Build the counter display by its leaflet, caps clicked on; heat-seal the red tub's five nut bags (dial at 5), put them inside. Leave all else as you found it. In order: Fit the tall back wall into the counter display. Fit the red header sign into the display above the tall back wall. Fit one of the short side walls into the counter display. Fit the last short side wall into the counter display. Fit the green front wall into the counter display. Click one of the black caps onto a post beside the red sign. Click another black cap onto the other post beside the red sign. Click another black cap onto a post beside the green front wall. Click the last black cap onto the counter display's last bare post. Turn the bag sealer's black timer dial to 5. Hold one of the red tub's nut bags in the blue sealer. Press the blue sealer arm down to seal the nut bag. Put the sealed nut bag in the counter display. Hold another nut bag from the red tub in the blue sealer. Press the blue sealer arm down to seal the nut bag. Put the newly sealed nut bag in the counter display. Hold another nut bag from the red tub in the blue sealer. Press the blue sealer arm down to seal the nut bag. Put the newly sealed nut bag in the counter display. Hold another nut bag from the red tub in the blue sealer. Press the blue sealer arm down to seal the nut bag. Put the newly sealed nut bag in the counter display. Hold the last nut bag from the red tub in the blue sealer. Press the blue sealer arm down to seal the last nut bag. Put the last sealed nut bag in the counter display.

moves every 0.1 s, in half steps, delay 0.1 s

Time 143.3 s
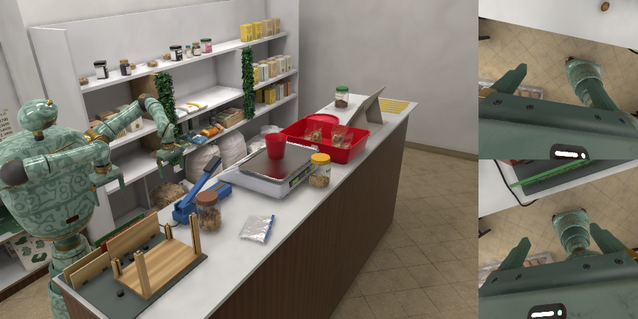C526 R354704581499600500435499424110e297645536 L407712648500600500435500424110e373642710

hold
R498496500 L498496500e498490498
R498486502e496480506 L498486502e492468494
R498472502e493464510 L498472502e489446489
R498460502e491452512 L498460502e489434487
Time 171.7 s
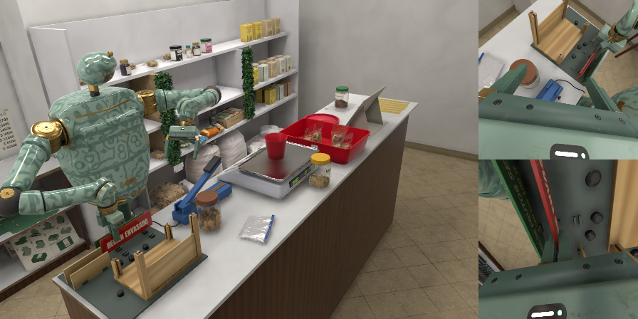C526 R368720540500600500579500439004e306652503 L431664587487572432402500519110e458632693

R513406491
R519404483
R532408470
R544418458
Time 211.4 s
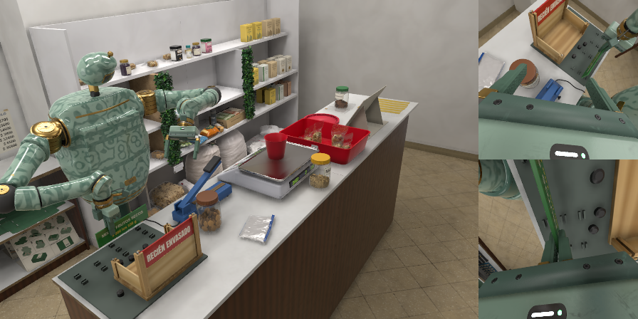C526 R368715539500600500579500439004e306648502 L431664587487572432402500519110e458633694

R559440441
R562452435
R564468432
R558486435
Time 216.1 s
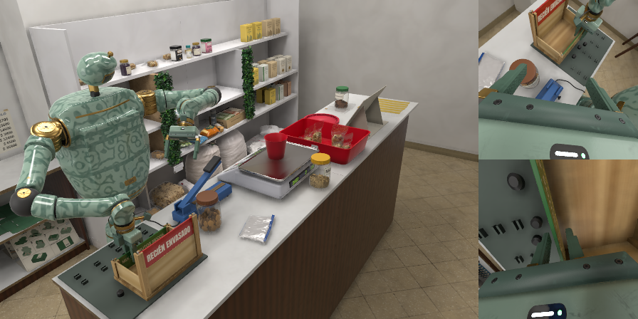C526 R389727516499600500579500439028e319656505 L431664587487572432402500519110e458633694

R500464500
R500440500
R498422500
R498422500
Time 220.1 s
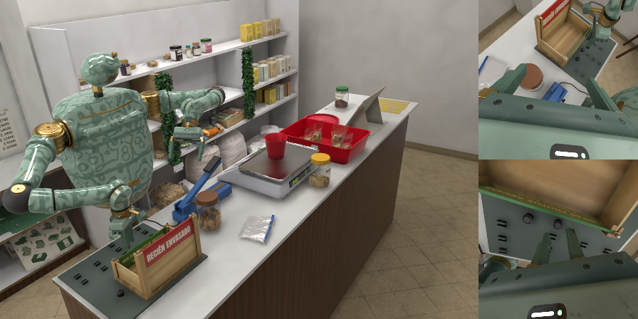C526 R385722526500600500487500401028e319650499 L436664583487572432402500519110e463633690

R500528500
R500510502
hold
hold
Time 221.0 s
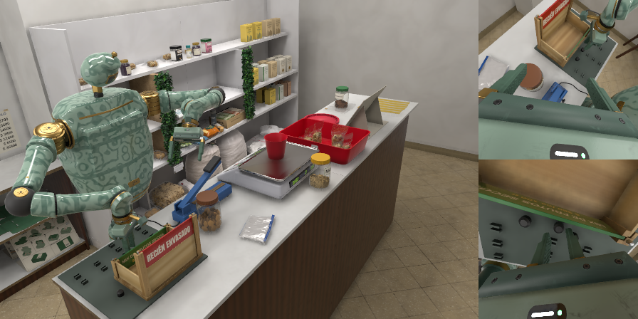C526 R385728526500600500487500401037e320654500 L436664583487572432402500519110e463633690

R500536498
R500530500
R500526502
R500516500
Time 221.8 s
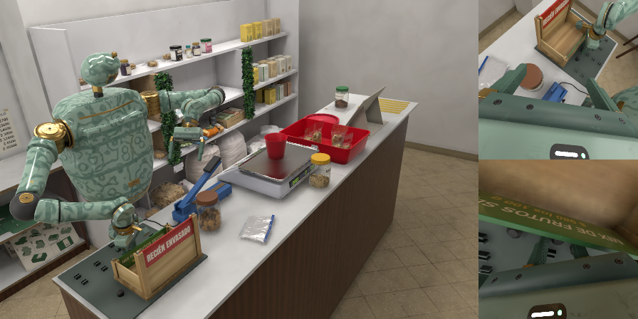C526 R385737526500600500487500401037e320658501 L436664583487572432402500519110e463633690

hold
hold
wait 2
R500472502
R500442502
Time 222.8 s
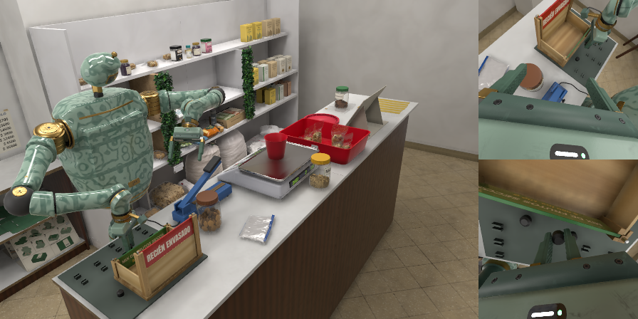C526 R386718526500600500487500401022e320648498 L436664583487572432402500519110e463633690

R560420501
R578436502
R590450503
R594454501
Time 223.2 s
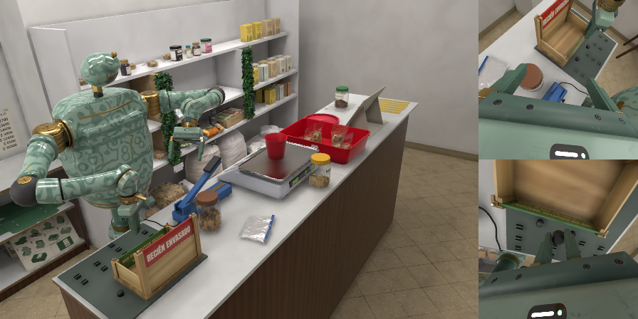C526 R399703526499600500487500401022e334641500 L436664583487572432402500519110e463633690

R594456501500500498500
R594456501
R594458501
R596458502
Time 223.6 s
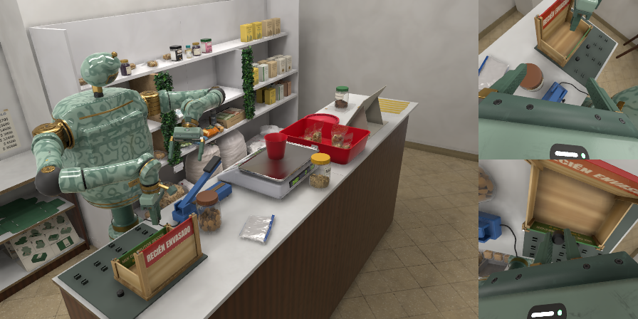C526 R419694526499600500487500401022e352636506 L436664583487572432402500519110e463633690

R596458500
R594458499
R586462501
R574470500
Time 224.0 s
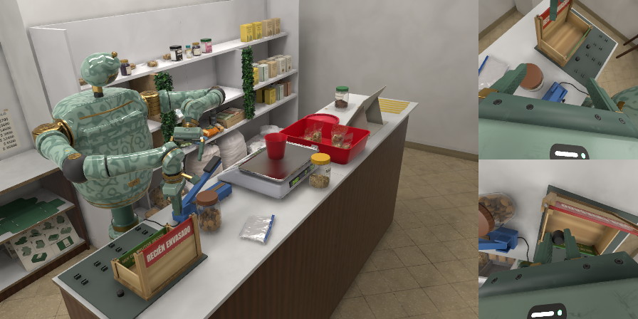C526 R439685527499600501487501401022e369631520 L436664583487572432402500519110e463633690

R548492501
R524512499
R506514496
R500506498
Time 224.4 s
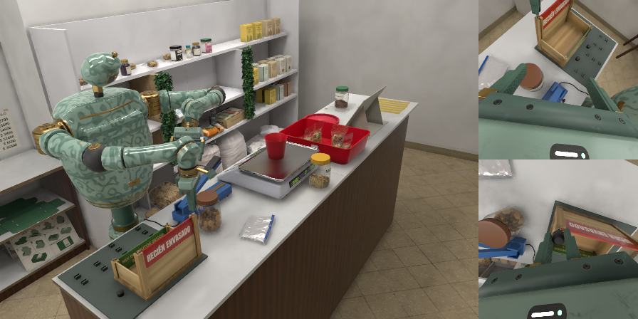C526 R448684527500600500487500401022e376632527 L436664583487572432402500519110e463633690

hold
hold
R498510500
R498520500
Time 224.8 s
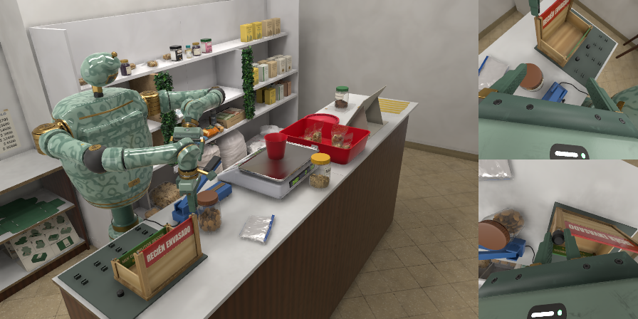C526 R448685527500600500487500401022e376632527 L436664583487572432402500519110e463633690

R498520500
R500514500
R500514500
R498514502
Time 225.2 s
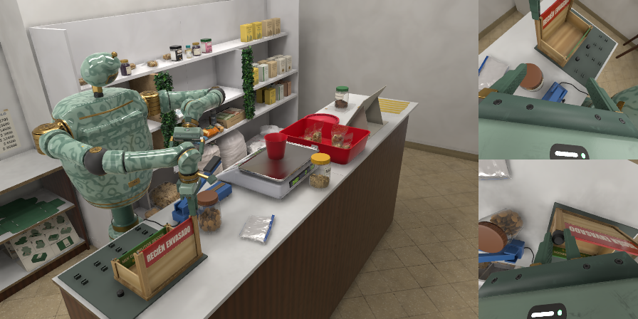C526 R448689527500600500487500401022e376634527 L436664583487572432402500519110e463633690

R498514502
R498514500
R498516500
hold
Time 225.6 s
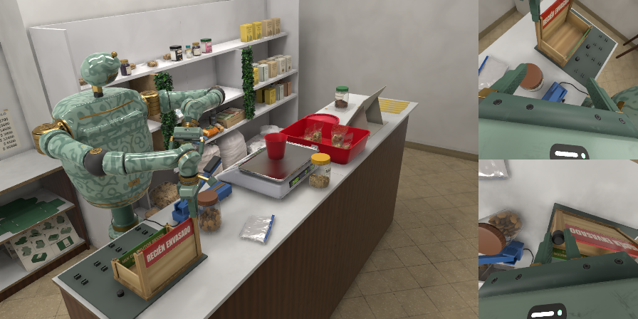C526 R448690527500600500487500401022e375635527 L436664584487572432402500519110e463633690

hold
R498504500
R498496500
hold
hold
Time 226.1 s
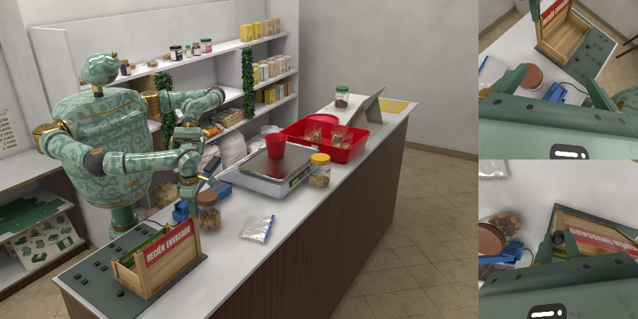C526 R448690527500600500487500401022e375635527 L436665583487572432402500519110e463633690

hold
R498496500500500500516
hold
hold
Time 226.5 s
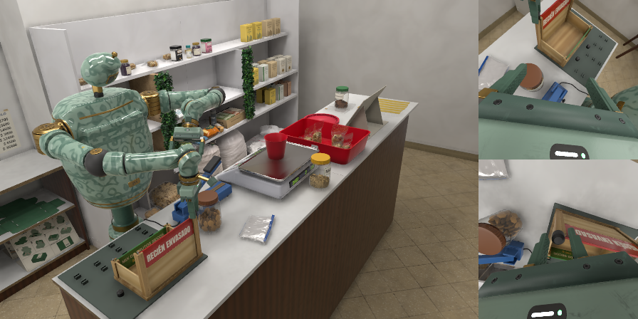C526 R448690527500600500487500401038e375635527 L436664583487572432402500519110e463633690

hold
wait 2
R496486502
R492462502
R470464498500490500500
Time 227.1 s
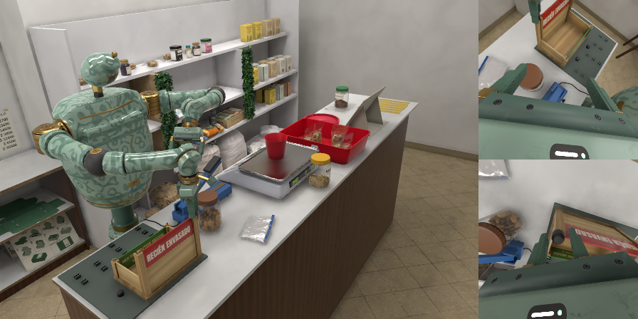C526 R448686527500600500487500401038e375633526 L436664583487572432402500519110e463633690

R436494494500478500500
R410524491500470500500
R398534490502466502500
R398536492502466502500
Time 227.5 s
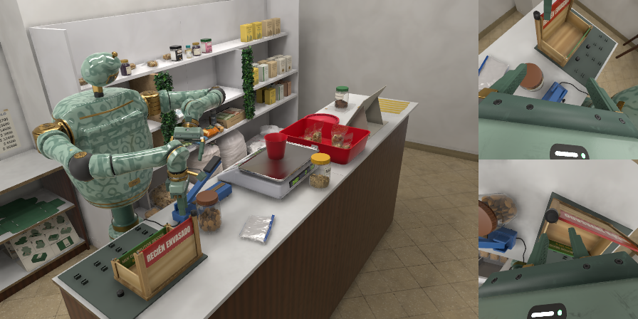C526 R434688525501600499503499400038e360636511 L436664583487572432402500519110e463633690

R400536492500466502500
R400538494500466502500
R398538492502466502500
R398538492502466502500
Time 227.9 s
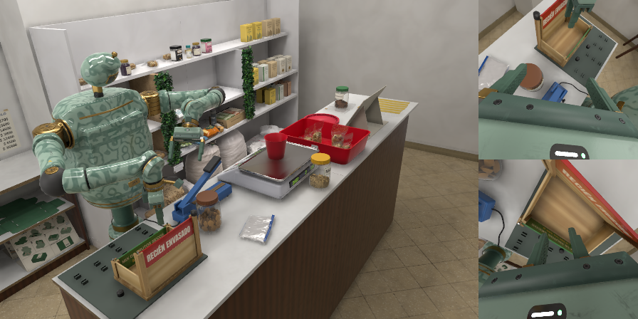C526 R414695524501600500528499404038e341641502 L436664583487572432402500519110e463633690

R398538492500464502500
R400538492500464502500
R400538492500466502500
R406540493500466502500
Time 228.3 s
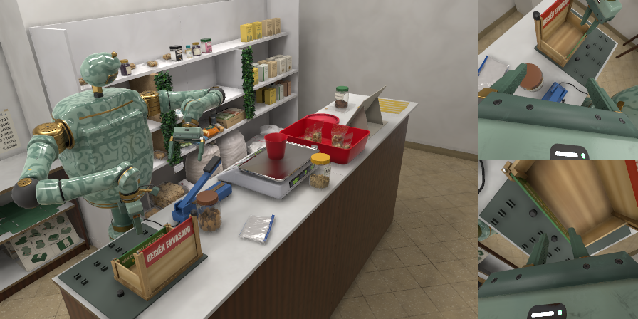C526 R390704522501600500554499416038e320646498 L436664583487572432402500519110e463633690

R418544493500468502500
R438556496500476502500
R460570498
R480572499
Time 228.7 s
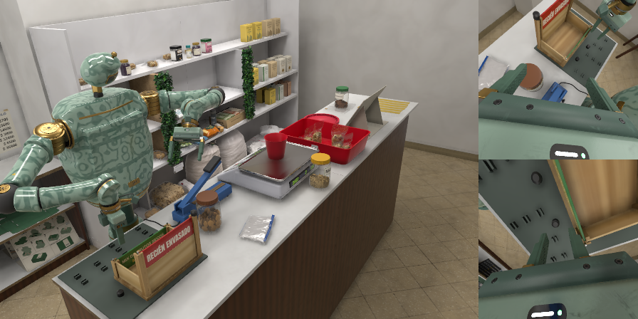C526 R377714521500600500567500426038e308650499 L436664583487572432402500519110e463633690

R492562500
R498540500
R498518500500500500500
hold
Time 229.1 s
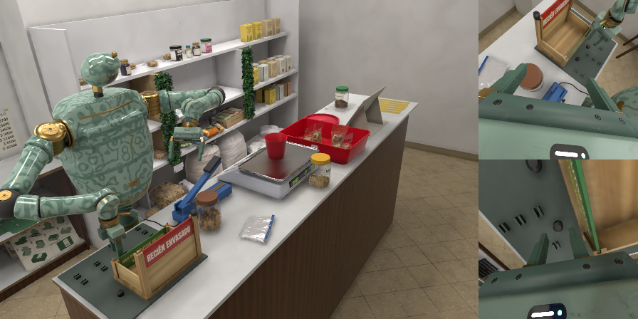C526 R376725520500600500567500426038e307655500 L436664583487572432402500519110e463633690

hold
hold
R502516500
R502534500
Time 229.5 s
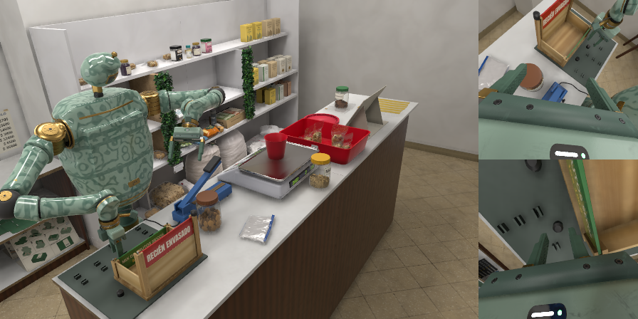C526 R376726520500600500567500426038e307655500 L436664583487572432402500519110e463633690

R500540500
R500534500
R500530500
R498526500
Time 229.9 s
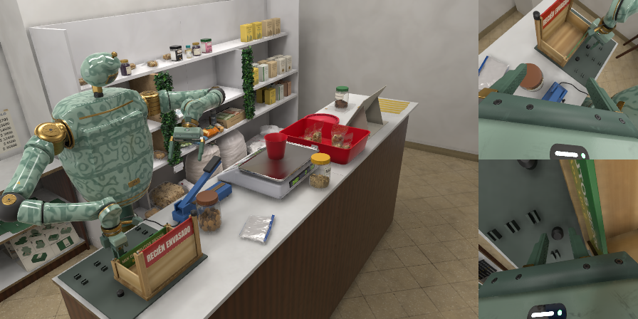C526 R376735520500600500567500426038e308659502 L436664583487572432402500519110e463633690

R498516500
hold
R500500502
R500500502500500500462
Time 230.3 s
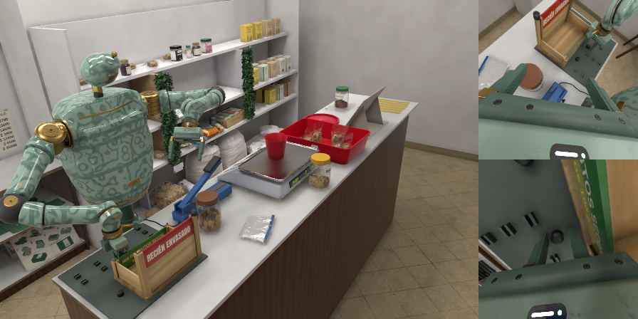C526 R376736520500600500567500426038e308660502 L436664583487572432402500519110e463633690

hold
hold
hold
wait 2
R500472500
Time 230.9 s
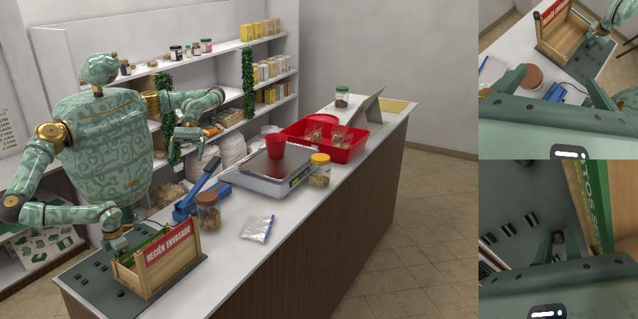C526 R376737520500600500567500426022e308660502 L436664583487572432402500519110e463633690

R500442500
R504418494
R511410485
R526412467
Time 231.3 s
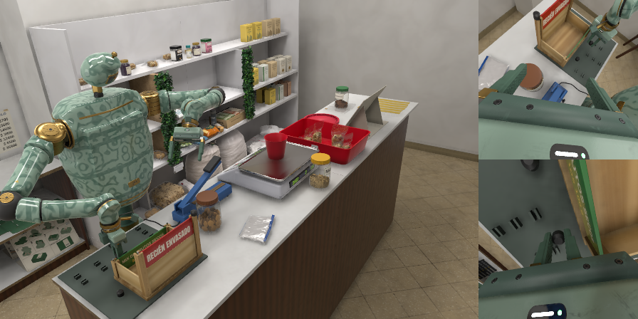C526 R376724519500600500567500426022e308653500 L436664583487572432402500519110e463633690

R539420452
R549430441
R554438435
R554442435
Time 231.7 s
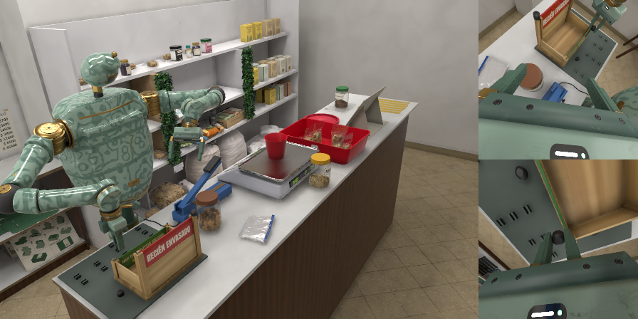C526 R387706507500600500567501426022e314647498 L436664583487572432402500519110e463633690

R552442435
R552442435
R552442433
R554442433
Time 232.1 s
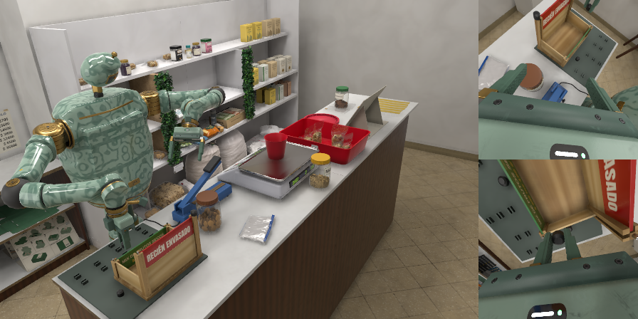C526 R397696495499600501567501426022e325642498 L436664583487572432402500519110e463633690

R554442435
R549448441
R541458446
R528482464
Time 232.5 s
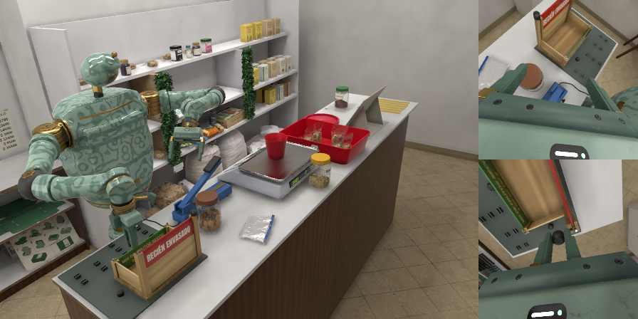C526 R408684482500600501567501426022e339636501 L436664583487572432402500519110e463633690

R513506481
R502512492
R500506498500500500500
hold
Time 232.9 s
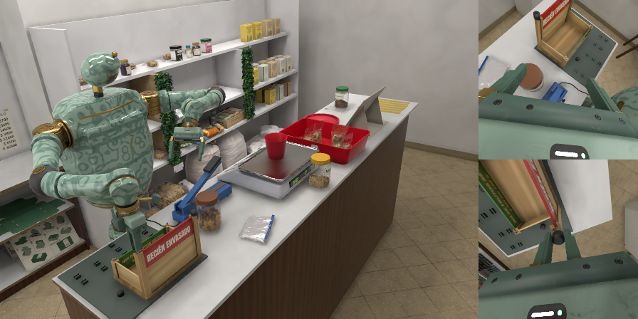C526 R410684478500600500567500426022e342637502 L436664583487572432402500519110e463633690

hold
R500510502
R498520502
R498520502
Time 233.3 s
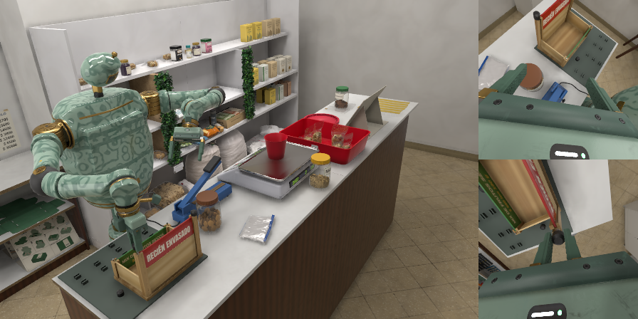C526 R411686478499600500567501426022e342638502 L436664583487572432402500519110e463633690

R500516500
R500514500
R500514502
R500514502
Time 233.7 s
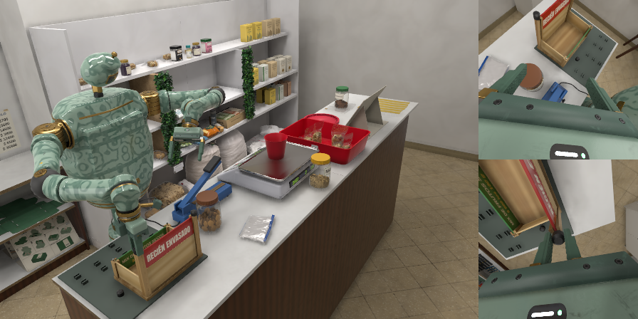C526 R411690478500600500567501426022e342640502 L436664583487572432402500519110e463633690

R498514500
R498514500
hold
hold
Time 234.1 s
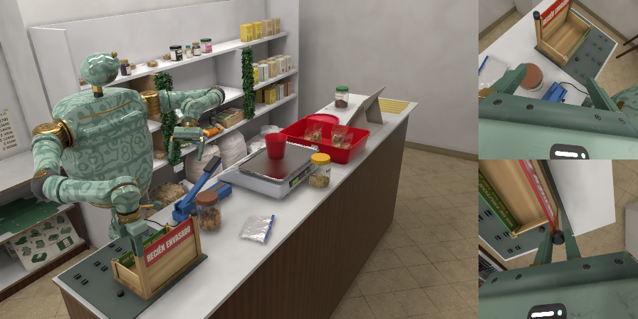C526 R411691478500600500567500426022e342640502 L436664584487572432402500519110e463633690

R498504500
R498498500
R498496500
hold
hold
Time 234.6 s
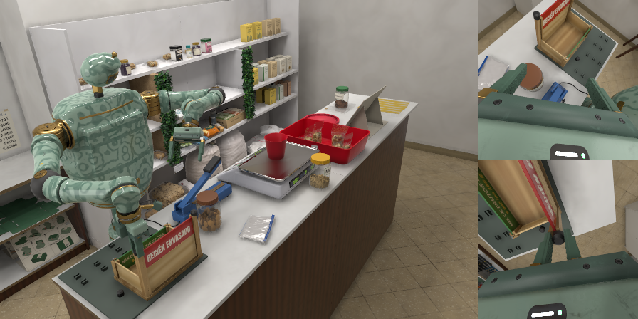C526 R411691478500600500567500426022e342640502 L436664583487572432402500519110e463633690

R498496500500500500516
hold
hold
R500498502
hold
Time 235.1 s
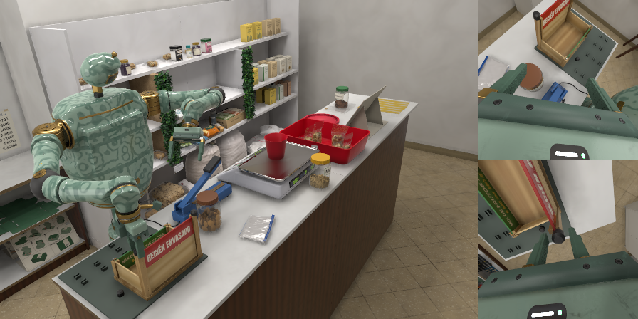C526 R410690478500600500567500426038e342640502 L436664583487572432402500519110e463633690

hold
R500486500
R498460500
R484450503500504500500
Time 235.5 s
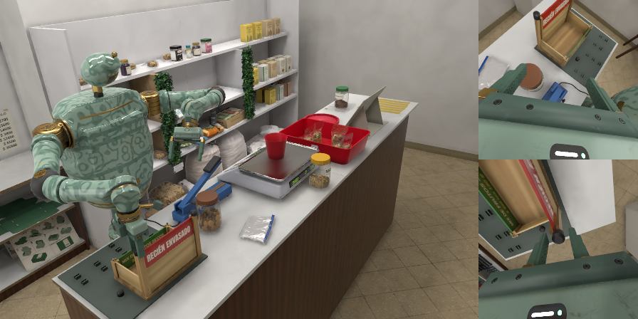C526 R411688478500600500567500426038e342638502 L436664583487572432402500519110e463633690

R457460512500510500500
R433488516500514500500
R419522517500516500500
R419550517502516500500
